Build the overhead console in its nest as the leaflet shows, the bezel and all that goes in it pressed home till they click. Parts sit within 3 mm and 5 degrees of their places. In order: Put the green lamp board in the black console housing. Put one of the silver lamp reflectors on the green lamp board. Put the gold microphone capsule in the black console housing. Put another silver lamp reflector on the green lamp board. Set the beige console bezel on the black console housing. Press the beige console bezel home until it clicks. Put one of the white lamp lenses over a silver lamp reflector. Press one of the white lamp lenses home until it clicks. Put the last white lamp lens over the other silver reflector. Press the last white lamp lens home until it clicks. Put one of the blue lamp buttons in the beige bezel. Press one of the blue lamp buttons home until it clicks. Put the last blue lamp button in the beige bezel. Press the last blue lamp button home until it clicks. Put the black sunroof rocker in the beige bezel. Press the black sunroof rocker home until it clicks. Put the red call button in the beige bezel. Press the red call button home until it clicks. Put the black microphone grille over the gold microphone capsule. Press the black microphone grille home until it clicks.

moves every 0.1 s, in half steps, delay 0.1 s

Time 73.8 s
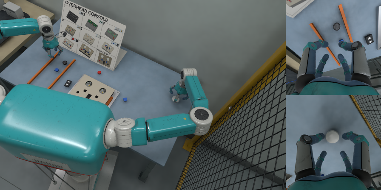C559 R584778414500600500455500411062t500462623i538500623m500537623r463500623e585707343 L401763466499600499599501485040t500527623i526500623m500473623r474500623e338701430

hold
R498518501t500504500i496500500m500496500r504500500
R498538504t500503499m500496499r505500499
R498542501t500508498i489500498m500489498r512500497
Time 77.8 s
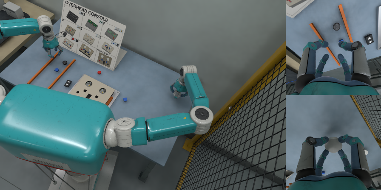C559 R580770415500600500457500410038t500475623i526500623m500526623r474500622e584703344 L401763466499600499599501485040t500527623i526500623m500473623r474500623e338701430

R397478508500492500500
R392492509500492500500
R391496508500492500500e489506544
R389496509498492501500e486506552
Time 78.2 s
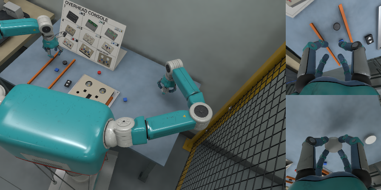C559 R557766417500600500463500407038t500475623i526500623m500526623r474500622e583704351 L401763466499600499599501485040t500527623i526500623m500473623r474500623e338701430

R389498509500492503500e481508559
R391498508501492502500e477514562
R391498508500492500500e471518569
R391498508500492500500e465514571
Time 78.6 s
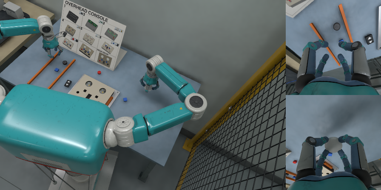C559 R533766419500600500469500405038t500475623i526500623m500526623r474500622e578707365 L401763466499600499599501485040t500527623i526500623m500473623r474500623e338701430

R392498509500492500500
R392498509498492501500
R389496509500492503500
R389496509501492502500
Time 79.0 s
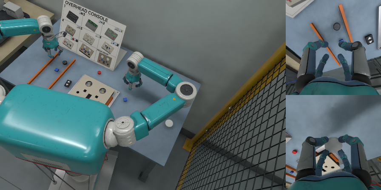C559 R509766422500600499475499403038t500475623i526500623m500526623r474500622e567710381 L401763466499600499599501485040t500527623i526500623m500473623r474500623e338701430

R391498508500492500500
R389498509500490500500
R391496508500490500500
R391498508501492502500
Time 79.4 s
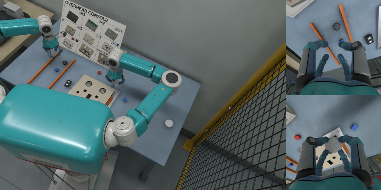C559 R485766424500600499482499402038t500475623i526500623m500526623r474500622e550712396 L401763466499600499599501485040t500527623i526500623m500473623r474500623e338701430

R391500508501492502500
R394504508500492500500
R407514508500492500500e413504531
R424526504501492502500
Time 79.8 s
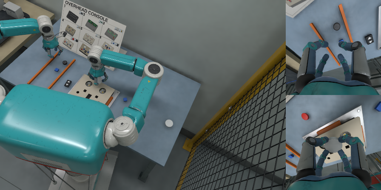C559 R462767426500600499488499401038t500475623i526500623m500526623r474500622e529713406 L401763466499600499599501485040t500527623i526500623m500473623r474500623e338701430

R453534502501494502500
R477536500501494502500
R492522499
hold
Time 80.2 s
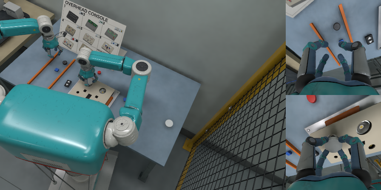C559 R453775427500600500493500400038t500475623i526500623m500526623r474500622e523717407 L401763466499600499599501485040t500527623i526500623m500473623r474500623e338701430

hold
hold
hold
hold
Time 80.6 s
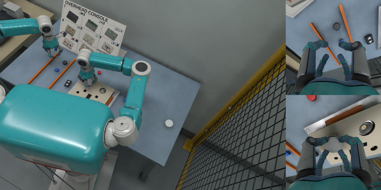C559 R453775427499600500493500400038t500475623i526500623m500526623r474500622e523717407 L401763466499600499599501485040t500527623i526500623m500473623r474500623e338701430

R500504500500500497500
R501510502
R501510502
R500508500
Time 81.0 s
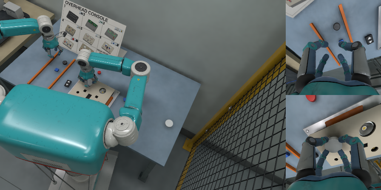C559 R453777427501600500492500400038t500475623i526500623m500526623r474500622e522718407 L401763466499600499599501485040t500527623i526500623m500473623r474500623e338701430

R499508498
R500506497
R500504497
hold
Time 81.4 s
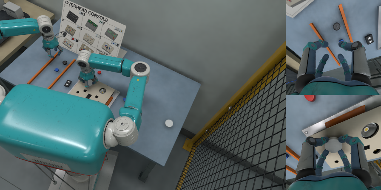C559 R453779427500600500493500400038t500475623i526500623m500526623r474500622e522719407 L401763466499600499599501485040t500527623i526500623m500473623r474500623e338701430

hold
hold
Rt500507498i490500497m500489497r510500497
Rt500501500i499500500m500499500r501500500
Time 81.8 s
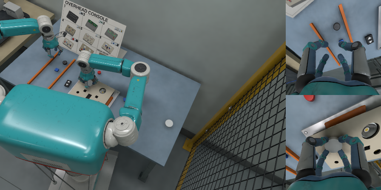C559 R453779427500600500493500400038t500475623i526500623m500526623r474500622e522719407 L401763466499600499599501485040t500527623i526500623m500473623r474500623e338701430

Rt500499500i501500500m500501500r499500500
Rt500497500i503500500m500503500r497500500
Rt500496500i503500500m500503500r497500500
Ri504500500m500504500r496500500
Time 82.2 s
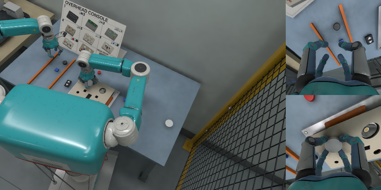C559 R453779427500600500493500400044t500472623i528500623m500529623r471500623e522719407 L401763466499600499599501485040t500527623i526500623m500473623r474500623e338701430

Rt500497500m500502500
Rm500502500
Rt500498500i502500500
hold
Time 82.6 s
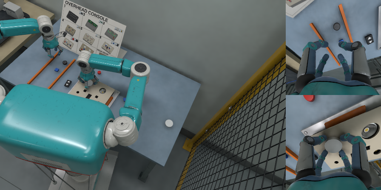C559 R453779427500600500492500400050t500469623i532500623m500532623r468500623e522719407 L401763466499600499599501485040t500527623i526500623m500473623r474500623e338701430

hold
hold
R499482498
R499470498t500505500i496500500m500496500r503500501
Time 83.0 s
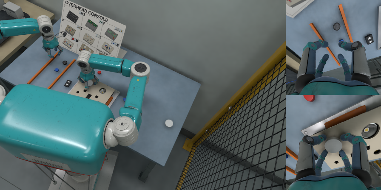C559 R453779427500600500493500400052t500468623i533500623m500532623r468500623e522719407 L401763466499600499599501485040t500527623i526500623m500473623r474500623e338701430

R502476499t500512500i488500500m500488500r511500501
Rt500503499i496500499m500496499r503500499
Rt500507498i489500497m500489497r511500497
R499498498t500504500i495500500m500495500r505500500
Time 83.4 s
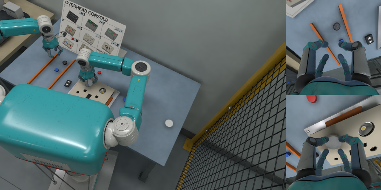C559 R453775427500600500493500400037t500475623i526500623m500525623r474500623e523717407 L401763466499600499599501485040t500527623i526500623m500473623r474500623e338701430

Rt500506498i493500498m500493498r507500498
Rt500500501i500500501m500500501r500500501
Rt500502499i497500499m500497499r504500499
Rt500507498i491500497m500491497r510500497
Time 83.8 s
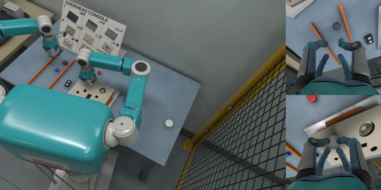C559 R453775427500600500492500400027t500479622i520500622m500520622r480500622e523717407 L401763466499600499599501485040t500527623i526500623m500473623r474500623e338701430

Rt500501500i499500500m500499500r502500500
Rt500504498i493500497m500493497r507500497
Rt500496502i505500503m500506503r494500503
hold
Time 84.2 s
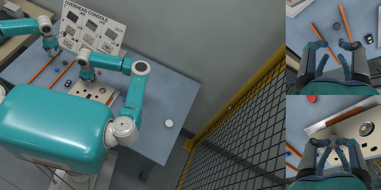C559 R453775427500600500493500400018t500483621i515500620m500514620r486500620e523717407 L401763466499600499599501485040t500527623i526500623m500473623r474500623e338701430

Ri506500503
Rr497500501
Rm500501500
R500504497
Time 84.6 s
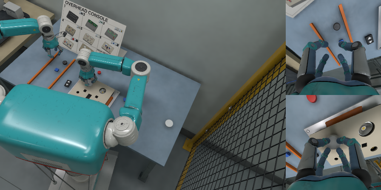C559 R453775427500600500493500400028t500480623i520500623m500521623r480500623e523717407 L401763466499600499599501485040t500527623i526500623m500473623r474500623e338701430

R500510497
R499516496
R500518497
R500520497
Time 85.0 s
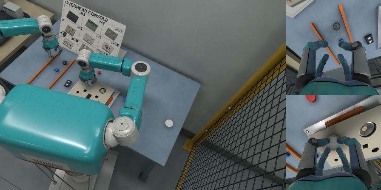C559 R453777427500600501493501400028t500480623i521500623m500520623r480500623e523718407 L401763465499600500599501485040t500527623i526500623m500473623r474500623e338701430

hold
hold
R500500497t500491500i510500501m500510501r489500501
R500480497498502501500t500483500i520500500m500521500r478500500
R500454497501512502500i522500500m500524500r476500500
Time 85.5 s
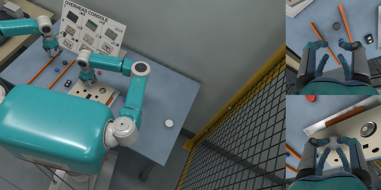C559 R453777427500600500492500400036t500475623i525500623m500524623r476500623e523718407 L401764466499600499599501485040t500527623i526500623m500473623r474500623e338701430

R500438497500524500500i511500500m500512500r488500500
R499444498500526500500i502500500m500502500r498500500
R500456500500524500500m500497500r503500500
R500474497500514500500
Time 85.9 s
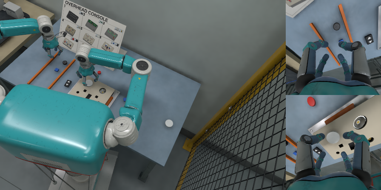C559 R453766427500600500476500403064t500463623i539500623m500540623r460500623e523712407 L401763466499600499599501485040t500527623i526500623m500473623r474500623e338701430

hold
R499496498
hold
B500500499
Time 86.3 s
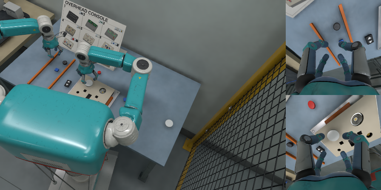C559 R453764427500600500473500404062t500463623i538500623m500538623r462500623e523711407 L401763466499600499599501485040t500527623i526500623m500473623r474500623e338701430

B496500490
B491500473
R501496494 B485500456
L502496496 B481499444
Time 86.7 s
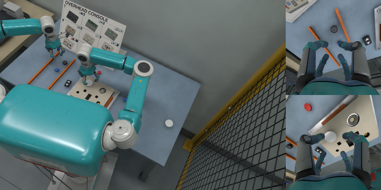C559 R457764422500600500466500406062t500463623i538500623m500538623r462500623e526711398 L407763464499600499598501478040t500527623i526500623m500473623r474500623e343701433

R502496496 L502496499 B480497437
R502498499500502500500 L503498500 B481496436
B484494440
B489493453
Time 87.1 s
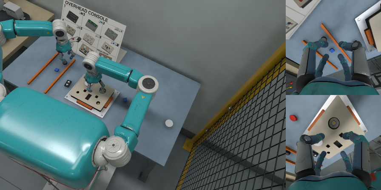C559 R466763411500600500453500412062t500463623i538500623m500538623r462500623e531711378 L423763460499600500594501465040t500527623i526500623m500473623r474500623e355701438

L498498501 B495491471
hold
R498498504500498500500 L497500502
hold
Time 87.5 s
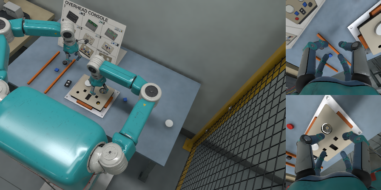C559 R470764410500600500449500414062t500463623i538500623m500538623r462500623e532711372 L429764460499600499592501460040t500527623i526500623m500473623r474500623e359701441

L495494494
R500498497
hold
hold
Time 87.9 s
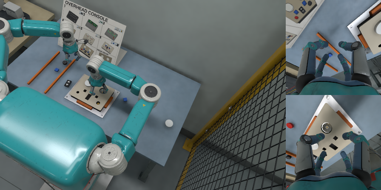C559 R469764409500600500449500414062t500463623i538500623m500538623r462500623e532711372 L428764460499600500592501460040t500527623i526500623m500473623r474500623e359701441

hold
R524498488 B500500500
R553498480500502500500
R580500472500504500500
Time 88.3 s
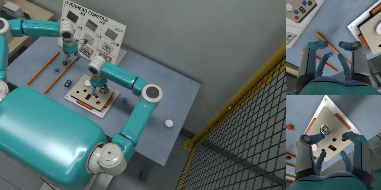C559 R475764407500600500449500414062t500463623i538500623m500538623r462500623e537711369 L428763460499600500592501460040t500527623i526500623m500473623r474500623e359701441

R594500464
R600500461500502500500
R601500463500504500500
R601500463
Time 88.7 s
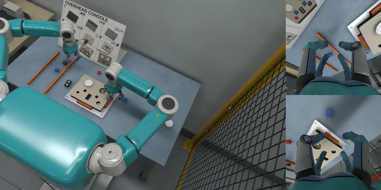C559 R497764400500600501446500416062t500463623i538500623m500538623r462500623e555712355 L428763460499600500592501460040t500527623i526500623m500473623r474500623e359701441

R601500463499504498500
R601500463499504498500
R599498464500504500500e548488419
R599498464e542486415
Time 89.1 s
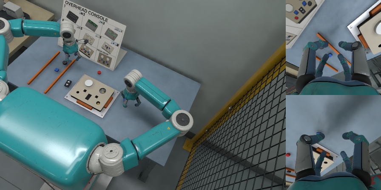C559 R519765392500600500444500417062t500463623i538500623m500538623r462500623e567711337 L428763460499600500592501460040t500527623i526500623m500473623r474500623e359701441

R601500463500502500500e535486416
R601500463499504498500
R601500463
R601498463500504500500
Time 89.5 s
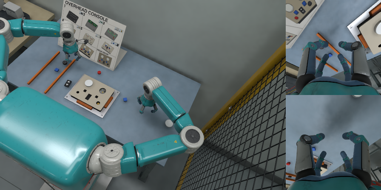C559 R541765384500600500442500418062t500463623i538500623m500538623r462500623e574708319 L428763460499600500592501460040t500527623i526500623m500473623r474500623e359701441

R599500464
R599506464502504499500
R595514465
R579530470499504498500
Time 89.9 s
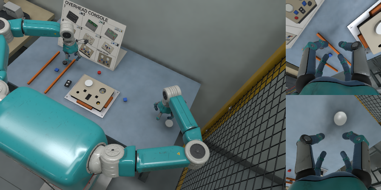C559 R563767377500600500440500420062t500463623i538500623m500538623r462500623e575706305 L428763460499600500592501460040t500527623i526500623m500473623r474500623e359701441

R557546478
R533548487500502500500
R515538493502502499500
R503520498
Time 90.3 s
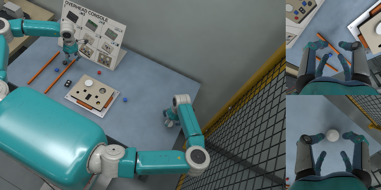C559 R571777373500600500439500421062t500463623i538500623m500538623r462500623e576710302 L428763460499600500592501460040t500527623i526500623m500473623r474500623e359701441

R499506498
hold
hold
R500518503t500504500i496500500m500496500r504500500e501504507
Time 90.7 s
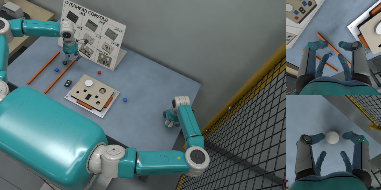C559 R571778373500600500439500421062t500463623i538500623m500538623r462500623e576710302 L428763460499600500592501460040t500527623i526500623m500473623r474500623e359701441

R498540504t500503499i495500499m500496499r504500499
R500542503t500508499i488500498m500489498r511500498
R500534500t500501500i498500500m500498500r502500500
R499522498t500506499i492500498m500492498r509500498
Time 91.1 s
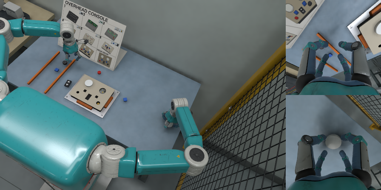C559 R571787374500600500439500421049t500468622i530500622m500531622r469500622e576713304 L428763460499600500592501460040t500527623i526500623m500473623r474500623e359701441

R499512498t500498501i503500501m500502501r498500501
R499504498
hold
hold
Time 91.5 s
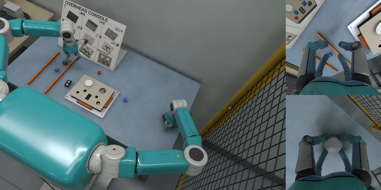C559 R571789374500600500439500421052t500467623i532500623m500532623r468500623e576714304 L428763460499600500592501460040t500527623i526500623m500473623r474500623e359701441

Rt500504500i496500500m500496500r504500500
Rt500505500i495500500
Rt500505500i495500500m500495500r505500500
Rt500505500i495500500m500496500r504500500
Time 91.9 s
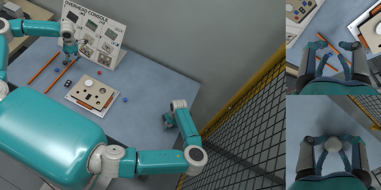C559 R571789374500600500439500421044t500471623i529500623m500529623r471500623e576714304 L428763460499600500592501460040t500527623i526500623m500473623r474500623e359701441

Rt500505500i495500500m500496500r504500500
Rt500501500i499500500m500499500r501500500
Rt500506497i492500497m500492497r508500497
Rt500511495i485500494m500484494r515500494
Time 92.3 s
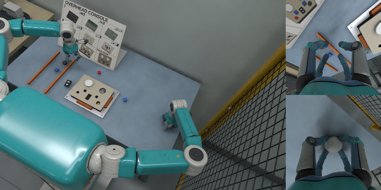C559 R571789374500600500439500421041t500473623i527500623m500527623r473500623e576714304 L428763460499600500592501460040t500527623i526500623m500473623r474500623e359701441

Rt500515494i480500491m500480491r520500491
Rr519500492
Rt500513495m500481492
hold
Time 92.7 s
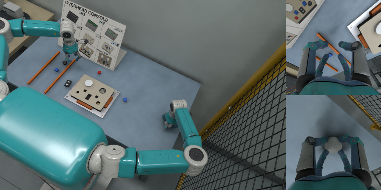C559 R571789374500600500439500421039t500474623i526500622m500526622r474500622e576714304 L428763460499600500592501460040t500527623i526500623m500473623r474500623e359701441

hold
R500482500
R500464500
R499442498
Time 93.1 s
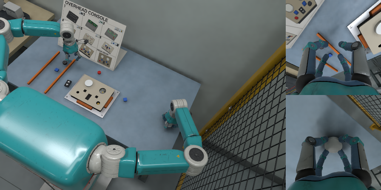C559 R571786374500600500438500421039t500474623i526500622m500526622r474500622e576713304 L428763460499600500592501460040t500527623i526500623m500473623r474500623e359701441

R498432497
R499452498
R499482498
hold
